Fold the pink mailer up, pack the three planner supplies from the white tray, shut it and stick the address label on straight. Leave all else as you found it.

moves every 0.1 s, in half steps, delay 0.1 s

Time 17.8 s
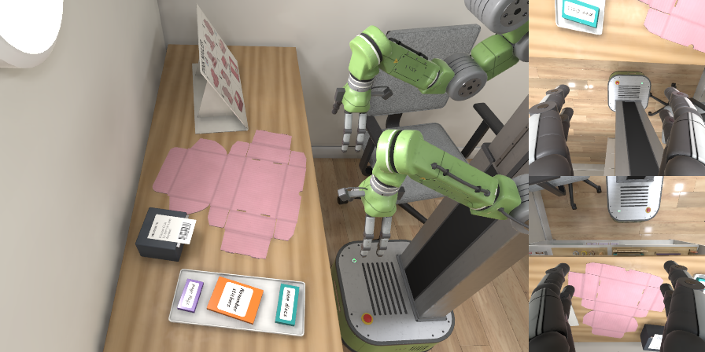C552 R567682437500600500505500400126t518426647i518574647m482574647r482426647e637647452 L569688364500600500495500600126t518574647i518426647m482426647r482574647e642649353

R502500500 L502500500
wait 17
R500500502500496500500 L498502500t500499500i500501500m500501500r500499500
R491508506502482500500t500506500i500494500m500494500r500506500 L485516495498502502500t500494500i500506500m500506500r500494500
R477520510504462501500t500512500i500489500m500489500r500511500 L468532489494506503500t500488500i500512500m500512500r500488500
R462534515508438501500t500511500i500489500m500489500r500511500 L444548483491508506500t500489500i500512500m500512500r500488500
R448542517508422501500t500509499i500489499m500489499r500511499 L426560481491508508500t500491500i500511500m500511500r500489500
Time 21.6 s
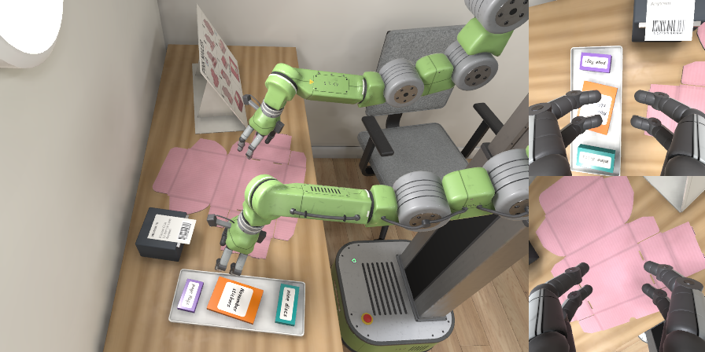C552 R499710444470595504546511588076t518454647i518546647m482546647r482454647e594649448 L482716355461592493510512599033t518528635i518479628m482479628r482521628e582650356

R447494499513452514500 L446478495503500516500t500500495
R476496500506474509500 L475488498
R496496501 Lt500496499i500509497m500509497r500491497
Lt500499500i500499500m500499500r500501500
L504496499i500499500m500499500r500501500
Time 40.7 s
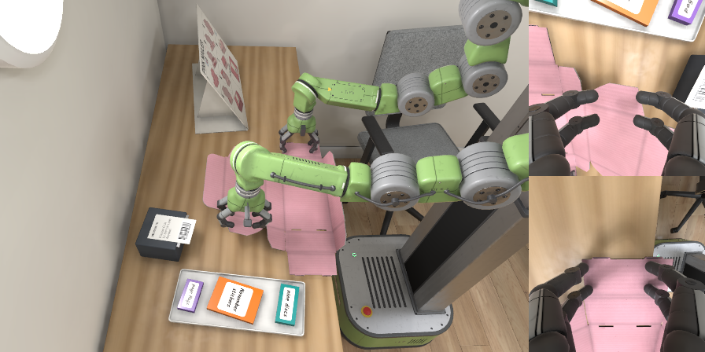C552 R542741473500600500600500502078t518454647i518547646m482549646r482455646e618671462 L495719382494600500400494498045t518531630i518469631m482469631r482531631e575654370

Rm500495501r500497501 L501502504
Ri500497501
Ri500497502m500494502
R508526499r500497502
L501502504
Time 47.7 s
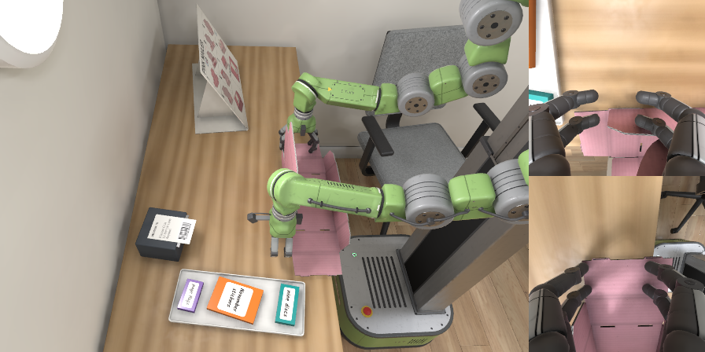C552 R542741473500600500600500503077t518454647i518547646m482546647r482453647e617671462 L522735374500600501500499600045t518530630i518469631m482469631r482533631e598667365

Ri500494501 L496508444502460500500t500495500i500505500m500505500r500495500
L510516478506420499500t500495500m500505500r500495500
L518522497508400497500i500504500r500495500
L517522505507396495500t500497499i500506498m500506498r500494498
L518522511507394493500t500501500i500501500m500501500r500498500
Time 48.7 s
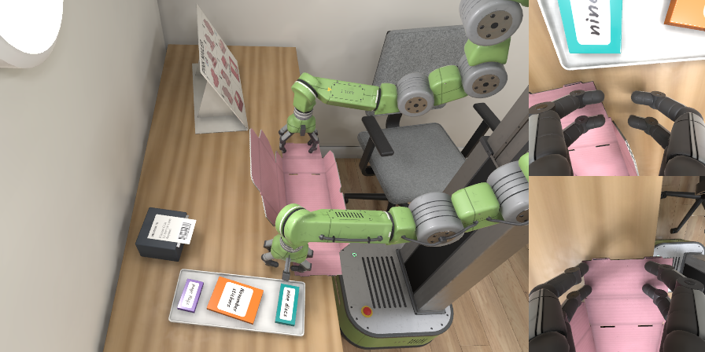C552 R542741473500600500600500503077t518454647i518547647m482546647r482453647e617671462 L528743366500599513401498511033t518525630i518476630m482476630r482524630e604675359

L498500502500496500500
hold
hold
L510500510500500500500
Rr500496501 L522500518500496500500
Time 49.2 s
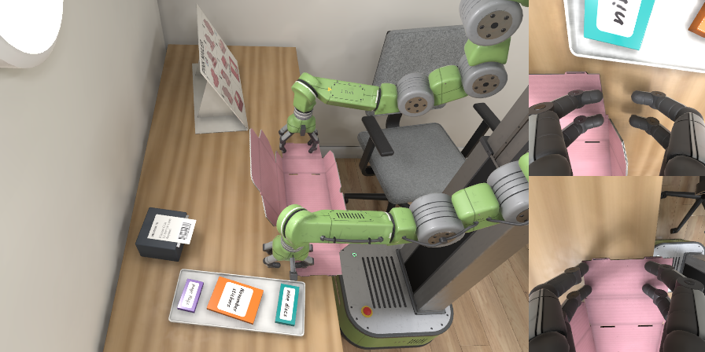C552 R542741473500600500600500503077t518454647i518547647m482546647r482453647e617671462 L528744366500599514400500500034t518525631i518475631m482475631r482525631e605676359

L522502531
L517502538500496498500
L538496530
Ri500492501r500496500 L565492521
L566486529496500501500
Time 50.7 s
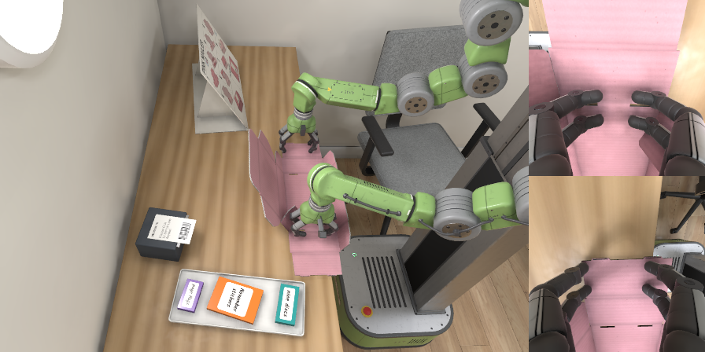C552 R542741473500600500600500503077t518454647i518546647m482546647r482453647e617671462 L548745391500600503400500497034t518525631i518475631m482475631r482523630e621680367

L509498470
Rr500498501 L509498437501498504500
L506498409500498510500r500501501
Rr500499501 L504488398499500518500r500501500
L507476403496500525500
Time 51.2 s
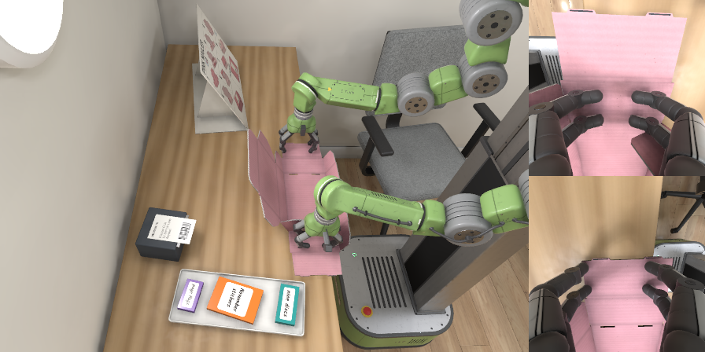C552 R542741473500600500600500503077t518454647i518547646m482546646r482453647e617671462 L550744376495600504400495496034t518525631i518475631m482475631r482524631e630682361

L537484434496500525500
Ri500491501 L568498469498498521500
L581504497499498514500
L574504517498500509500
Rm500505501 L544504543
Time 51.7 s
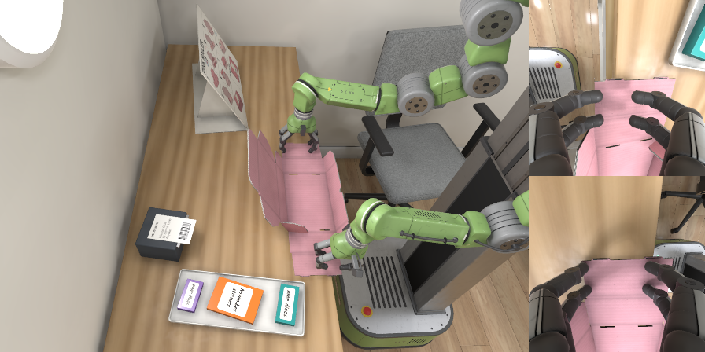C552 R542741473500600500600500503077t518454647i518546646m482546646r482453647e617671462 L563741365476597503403476495034t518525631i518475631m482475631r482525630e657682359

L507506558
Rr500501500 L465504543499500494500
Ri500492501 L439502521498500490500
L434496516499500486500
Rm500506501 L444490525499500484500
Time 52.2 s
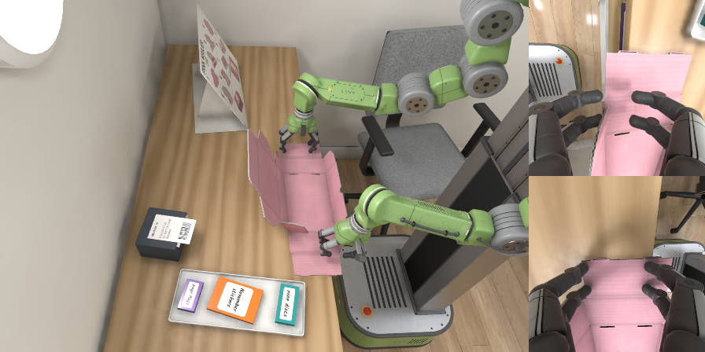C552 R542741473500600500600500503077t518454647i518546646m482546646r482453646e617671462 L561742374478598501402478496034t518525631i518475631m482474631r482525630e650683359

Rr500501501 L454486537497500484500
Rr500501501 L464490545497500484500m500502499
Ri500491501 L478504545503500481500
L488516543506500479500m500503499
Rr500502501 L493518538506502487500
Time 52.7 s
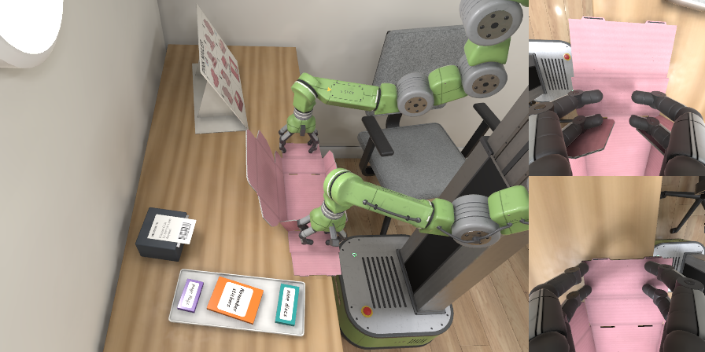C552 R542741473500600500600500502077t518454647i518546647m482546647r482453646e617671462 L551741384496600502400496496034t518525631i518475631m482474630r482525630e626681364

L494516536503500495500
L498518531
L500518524
L501514514
Ri500490501 L496506503
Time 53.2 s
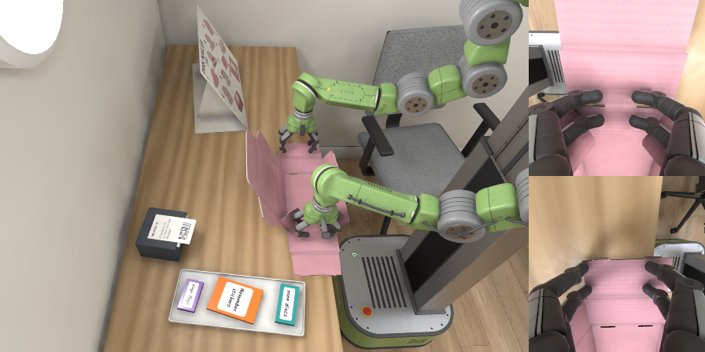C552 R542741473500600500600500502077t518454647i518547647m482546647r482454646e617671462 L550745391500600504400500496034t518525631i518475631m482476630r482525630e623681366

L494502487
L490500469m500499500
Rm500505501 L495500440496500499500
Rr500502501 L502498420492500499500
L504498444
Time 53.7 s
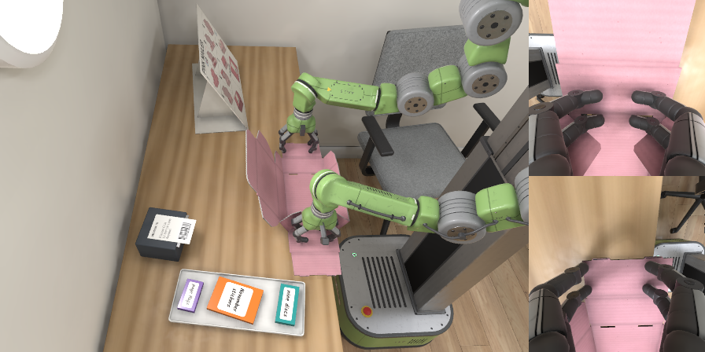C552 R542741473500600500600500502077t518454647i518547647m482546647r482454646e617671462 L549745385500600503400500496034t518525631i518475631m482476630r482525630e623681365

Ri500489501 L500500480
Rm500504501
hold
L498500502
R512524498500500500500 L498502500
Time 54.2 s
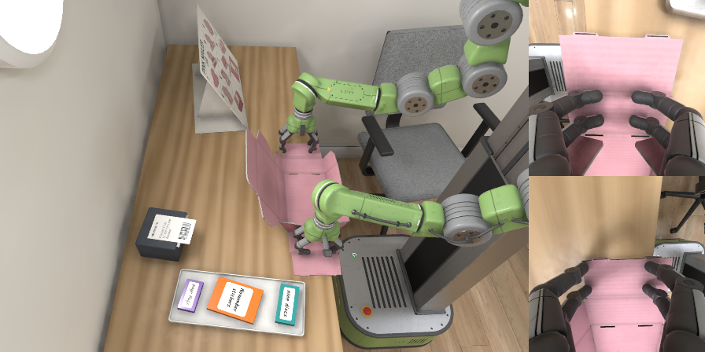C552 R542741473500600500600500502077t518454647i518547647m482546647r482453647e617671462 L550745377500600500400500496034t518525631i518475631m482475630r482525630e625681363

R528498499501500492500i500489500 L500510498
R549472499501498484500m500505500r500503501 L500518498
R567468498500498480500i500501500m500499499r500506501 L502516498
R578480492500498480500i500508500m500497499r500501500 Li500501501m500500501
R582496479500498480500i500509500r500499499 Li500501502m500500502r500502502
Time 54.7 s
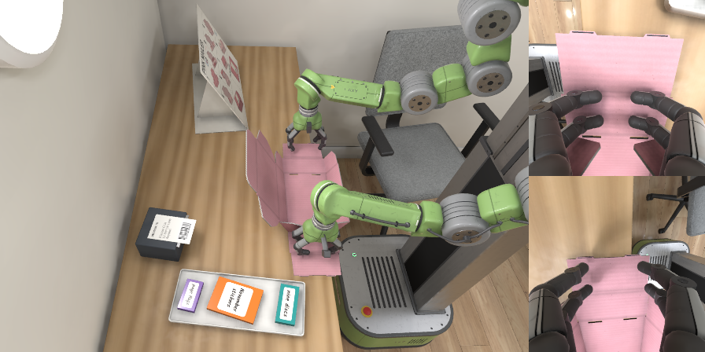C552 R553737473512599500599488503069t518454647i518538647m482549647r482456648e623668461 L549746377500600500400500496034t518524630i518474629m482475629r482524629e625681363

R572502462500498480500m500498500 Lt500502501i500501502
R546502439 Li500501502
R516502420501500494500 Lm500499502r500502502
R496502411 Lt500502501i500501502
R481500416 Lt500502502
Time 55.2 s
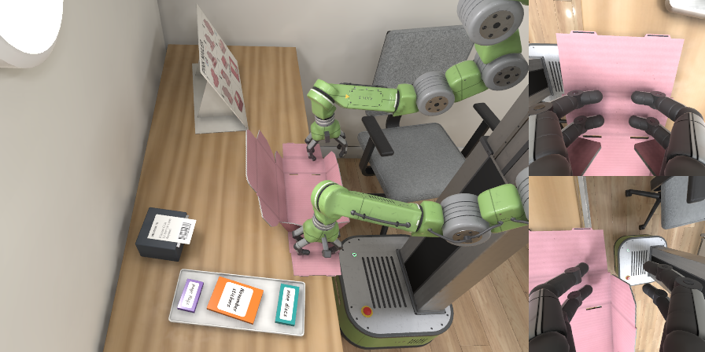C552 R566737461522598501598478503076t518453647i518545647m482546647r482454647e628668459 L549746377500600500400500496034t518525630i518475630m482476630r482524630e625681363

R454500437 Li500501503m500498503
R434504461 Lr500503503
R450510483
R480516493 L502510498t500504501i500498502m500494502r500506502
R498518498m500498500 L502472498t500508502i500494503m500491503r500509502
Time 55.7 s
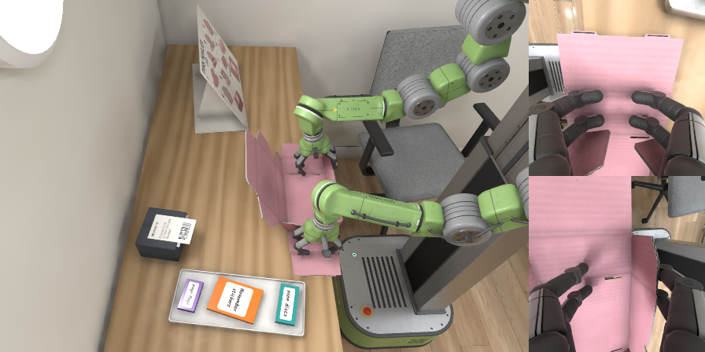C552 R555738447523597501597477503077t518453647i518546647m482548647r482454647e617669456 L549746377500600500400500496034t518525631i518475630m482476630r482524630e625681363

R502518500 L502432498500496500500t500508501i500493502m500490502r500510501
R504518499m500497500r500497501e500508500 L498420500501468504500t500503499i500496499m500496499r500504499e502476500
Rm500496500r500495501e498500500 L500434500501438504500t500499499i500499498m500501498r500499499e502486500
Rt500495501i500498499m500495500r500494501 L497450505501414506500r500497499e504498501
Rr500493501 L496462509503400508500e506504501
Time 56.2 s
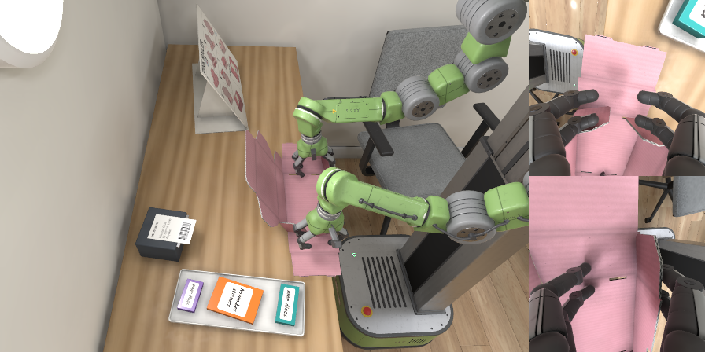C552 R554739447520598501598480502074t519457646i518547647m482549646r482458646e617669456 L549730377497600500406497465046t518531631i518470631m482469631r482532631e626678363

Rt500494501m500494500r500492501 L497470517506394509500t500499500
Rr500491501 L497478527508394509500
Rt500493501m500494500r500490501 L496490535510396508500
Rm500494500r500490501 L495502540512400508500
Rt500493500m500494500r500489500 L494534536509428506500
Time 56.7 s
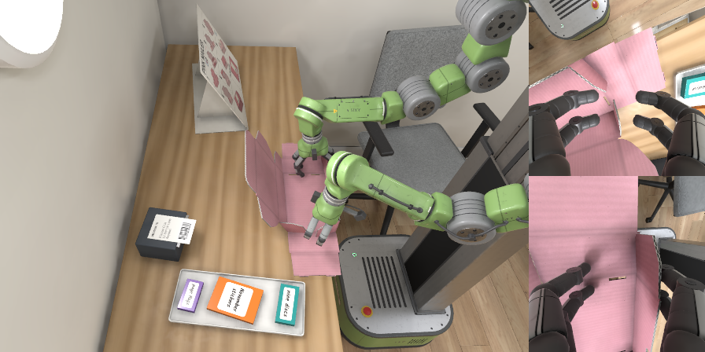C552 R554739447520598501598480502074t519456647i518546646m482547646r482457646e617670456 L548724383488599499476497403044t518530631i518470631m482470631r482530631e627681364

Rt500492500m500494500 L495558527507462503500
Rm500494500r500488500 L497546515504484501500
Ri500498501
Rt500492500m500494500r500488501 L500502500500500500500
Rt500491500i500499501r500487501
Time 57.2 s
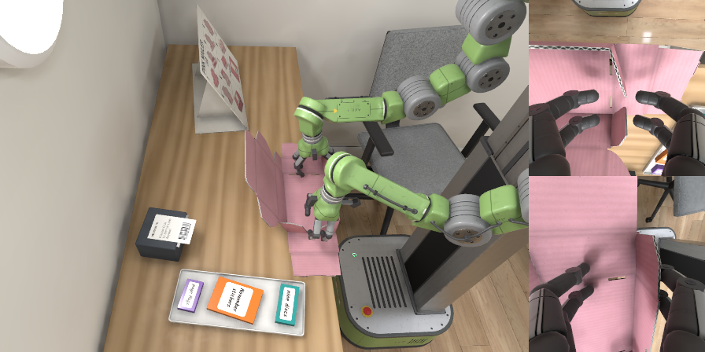C552 R555739447520598501598480502074t519456646i518546646m482546646r482457646e618670456 L548732388486599500503500400044t518530631i518470631m482470631r482530631e628684365

L498502500
Rr500487500
Ri500501500m500494501r500486501
L495502497
Rr500486500
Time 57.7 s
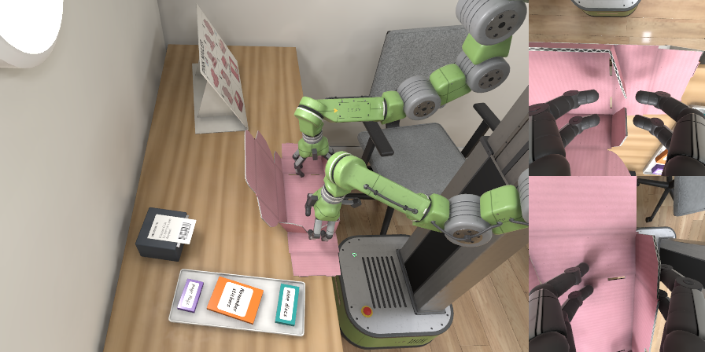C552 R555739447520598500598480502076t519454646i518546647m482546646r482456646e618670456 L548732388486599500503500400044t518530631i518470631m482470631r482530631e628684365

Rt499493500m500495500r500485500
Rt500496501i500499500r500494501 L498502498
Rt500504500i500492499m500491499r500506500
Rt500509500i500485499m500485499r500514499
Rt500511499i500483498m500482498r500517498 L496508501500500502500
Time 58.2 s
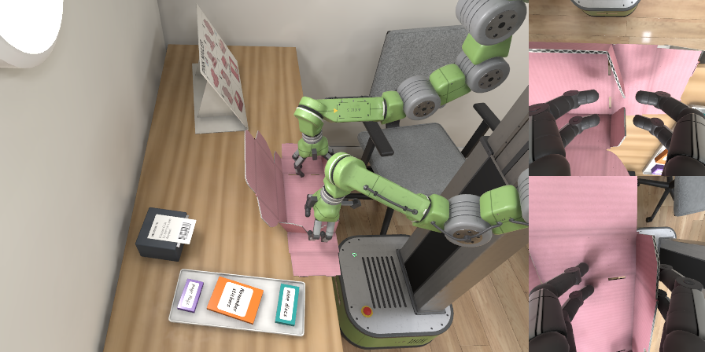C552 R554739447520598501598480503071t519455646i518542646m482546647r482459646e617670456 L548732388486599500503500400044t518530631i518470631m482470631r482530631e628684364

Rt500506500i500491499m500487499r500510499 L494518501499500508500
Rt500503501i500498500m500490500r500499500 L492526501499500514500
Rt500499501i500502501m500493500r500493501 L492530501499500516500
Rt500498501i500504501m500495500r500492501 L492522501500500512500
Rt500497500i500503500m500496500r500493500 L496510501501500506500
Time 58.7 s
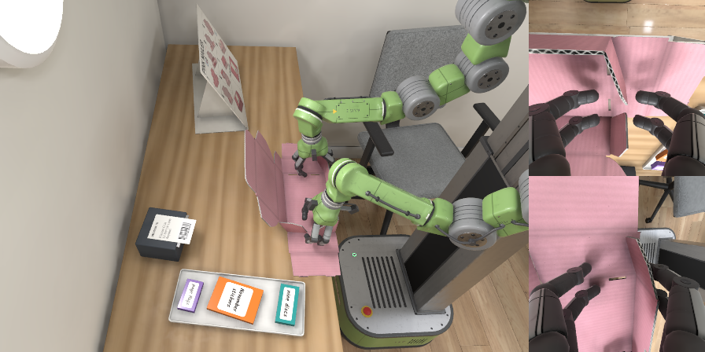C552 R554739447520598501598480503067t519458646i518540647m482546646r482464646e617670456 L545738388476597499503500400044t518530631i518470631m482470631r482530631e632686363

Rt500496501i500503500m500497500r500495500
Rr500496500
Rt500495501i500501500m500497500r500496501 Lt500494500i500505500m500505500r500495500
Ri500501500r500496501
Rm500498501 Li500505500m500505500r500495500
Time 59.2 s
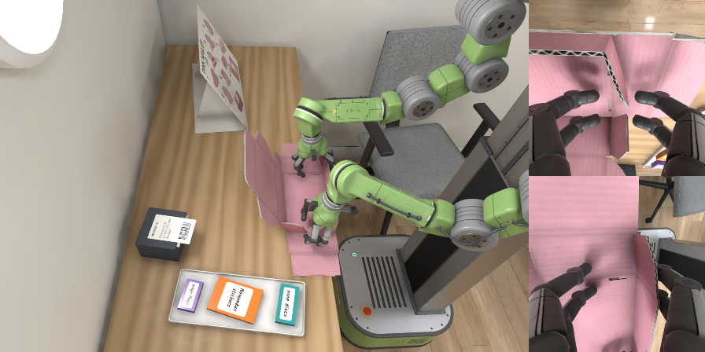C552 R554739447520598501598480503070t519458646i518544647m482547646r482462646e617670456 L545739388475597499503500400040t518527631i518472631m482472631r482528631e633686363

Ri500501500 Lt500497500i500505500m500505500r500495500
Rm500498500r500496500 Li500505500m500505500r500495500
Li500505500m500505500r500495500
Lt500498500i500505500m500505500r500495500
Lt500497500i500505500m500505500r500495500
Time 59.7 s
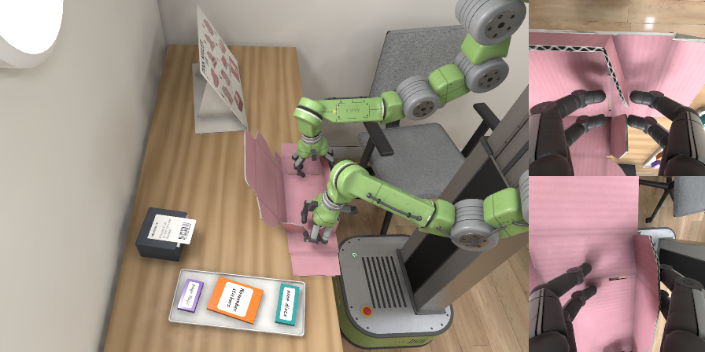C552 R554739447520598501598480503071t519458646i518545647m482548646r482461646e617670456 L545739388475597499503500400028t518523631i518479631m482479631r482521631e633686363

Lt500496500i500505500m500505500r500495500
Rr500496501 Lt500496500i500505500m500505500r500495500
Lt500496500i500505500m500505500r500495500
Lt500496500i500505500m500505500r500495500
Lt500496500i500505500m500505500r500495500
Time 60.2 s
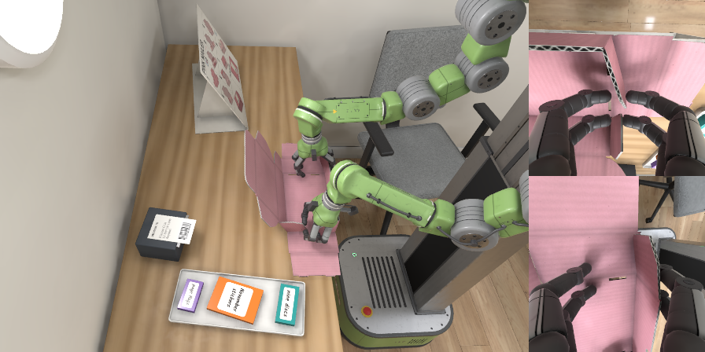C552 R554739447520598501598480503071t519458646i518545647m482548646r482461646e617670456 L545739388475597499503500400015t518517631i518486631m482486631r482514631e633686363

Lt500496500i500505500m500505500r500495500
Lt500495500i500505500m500505500r500494500
Lt500495500i500505500m500505500r500494500
Lt500495499i500505500m500505500r500494500
Lt500495499m500500499r500500499
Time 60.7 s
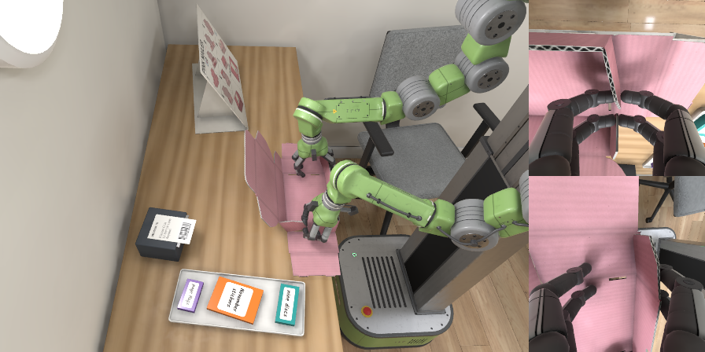C552 R554739447520598501598480503071t519458646i518545647m482548646r482461646e617670456 L545739388475597499503500400002t518511632i518493631m482492631r482508632e633686363

Lt500498498i500503498m500504497r500495497
Lt500495496i500508494m500510493r500490493
Lt500492494i500513490m500515491r500485490
Lt500492494i500514491m500516490r500485490
hold
L498502502
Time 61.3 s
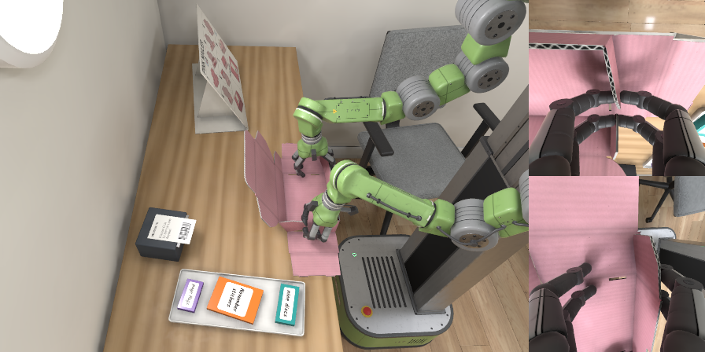C552 R554739447520598501598480503071t519458646i518545647m482548646r482461646e617670456 L545739388475597499503500400000t518509630i518494630m482492631r482507631e633686363

L499502504i500513491
L499502506
L499502506
L499502506
L499502506
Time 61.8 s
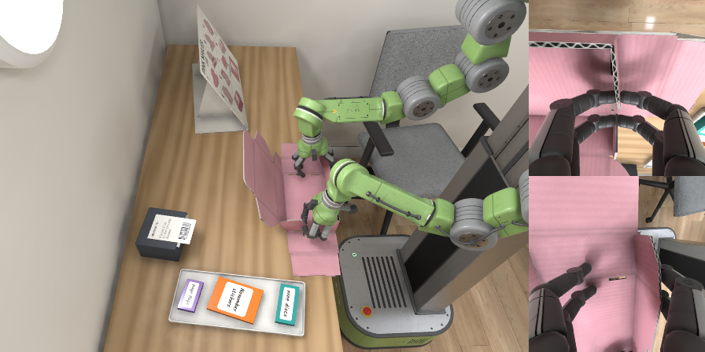C552 R554739447520598501598480503072t519458646i518545647m482548646r482461646e617670456 L545739389475597499503500400000t518509630i518495630m482492630r482507630e633686363

hold
hold
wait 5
L500508500499500496500
L502516500500500490500
Rt500495501i500501500 L504526499501500484500
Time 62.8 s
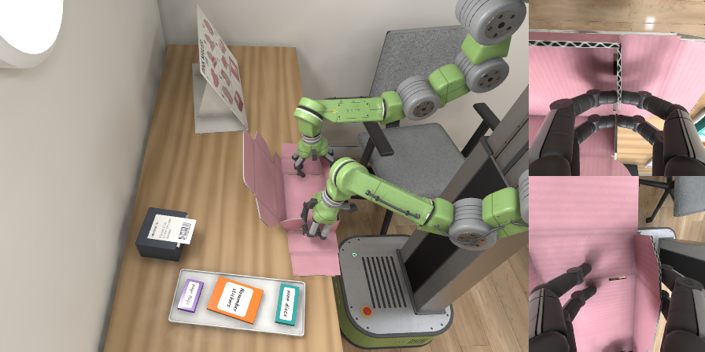C552 R554739447520598501598480503072t519458646i518545647m482548646r482461646e617670456 L545739390476597499503500400000t518509630i518495630m482493630r482507630e632686364

Rt500494501i500502500m500499501r500494501 L506534501500500480500
R507506503i500503500m500501501r500492501 L508540499500500480500
R513492506i500503500m500502500r500491500 L506540499500500480500
R513486528500500500500t500506493i500494495m500494496r500504492 L506542499498500480500
R506488564499500508500t500512489i500488489m500489490r500512486 L506542497499500482500
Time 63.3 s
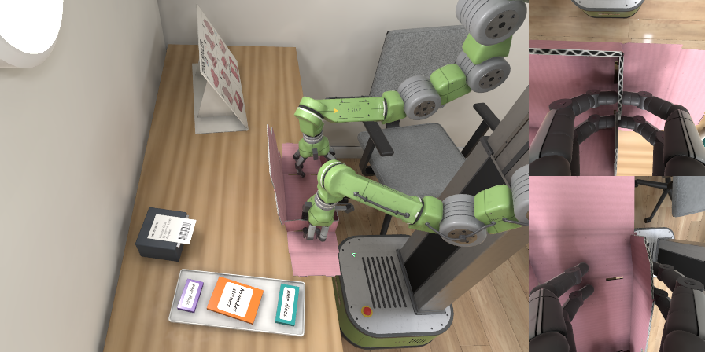C552 R556739447521598501598479503079t518453647i518548647m482548647r482455647e618669456 L547743391490600500503501400000t518509628i518495628m482493630r482507630e625685366

R504494591499500514500t500512488i500487487m500487487r500513485 L506536497499502486500
R504498597499500518500t500511489i500488488m500488487r500511490 L506526497501502492500
R483504582502500520500t500508494i500489493m500489492r500510496 L506524497
R449512556502500520500i500490497m500490496r500510499
R443514531501500516500t500503499i500494499m500494499r500505500
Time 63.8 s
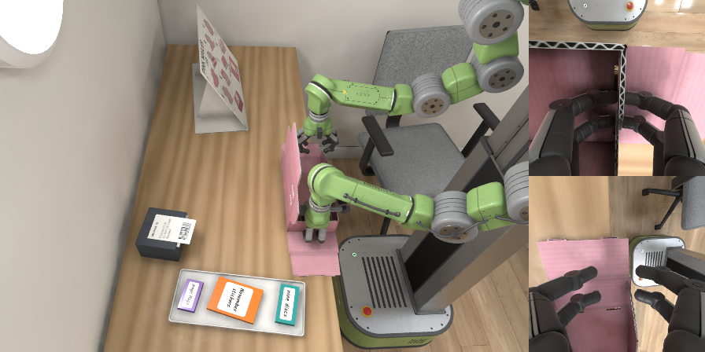C552 R556737468507600499600493503044t518470632i518530632m482530632r482472631e627670460 L547746391498600500503500400000t518509628i518495628m482493629r482508629e621684367

R468508512t500504500i500495500m500495500r500505500
Rt500505500i500495500m500495500
Rt500507500i500496500
Rt500505498i500496498m500496498r500505498
Rt500501500i500499500m500499500r500501500
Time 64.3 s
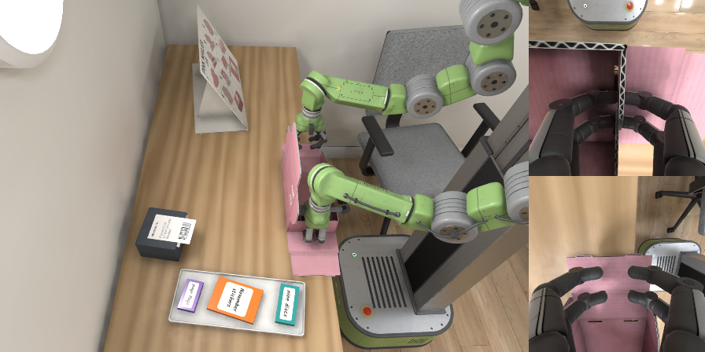C552 R548739473500600500600500503028t519477631i518521631m482521631r482479631e624672461 L547746391498600500503500400000t518509628i518495628m482493629r482508629e621684367

Rt500499499i500498499m500498499r500502499
R495502497t500503498i500493497m500492497r500506497
Rt500501500i500499500m500499500r500501500
Rt500501501i500502501m500502501r500498501
hold
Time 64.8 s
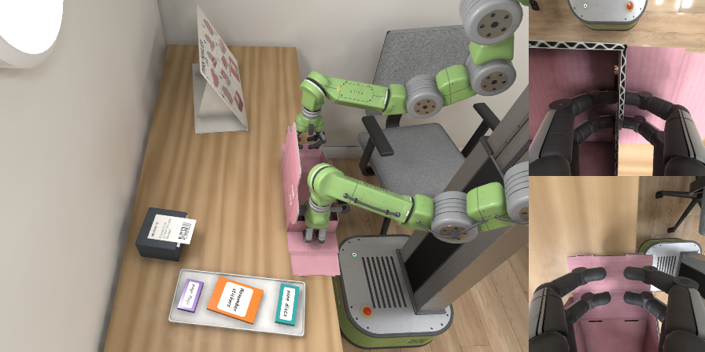C552 R548739472500600500600500503019t518481629i518516628m482515628r482485628e623672461 L547746391498600500503500400000t518509628i518495628m482493629r482508629e621684367

Rr500497501
hold
Re500508500
Re502524500 Le500506500
hold
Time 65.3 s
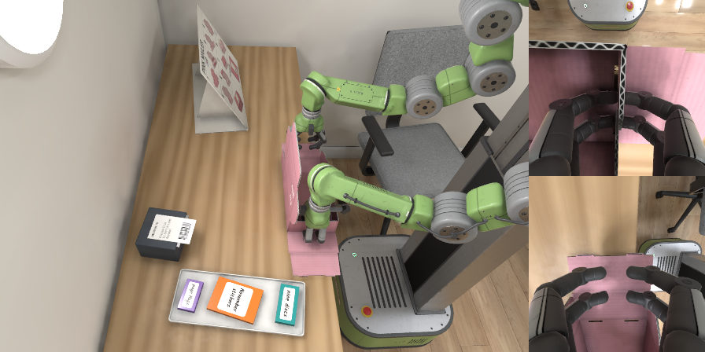C552 R548739472500600500600500503024t518480631i518519630m482520630r482481630e624672461 L547746391498600500503500400000t518509628i518495628m482493629r482508629e621685367

hold
hold
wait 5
R479504496490500500500
R458508493480500500500
R450508495475500498500
